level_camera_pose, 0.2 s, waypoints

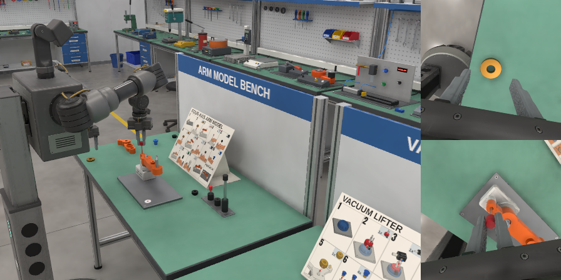R -334 729 1865, 0 100 0, 100 0 -6, 15. L -648 841 2060, 0 100 0, 83 0 56, 66. Base. Camera 907, 0 36 93, 100 0 0
R417682716500600500600500494015 L338710765500600500583500556066 B500500500

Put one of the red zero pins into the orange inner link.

R417689716500600500600500494000
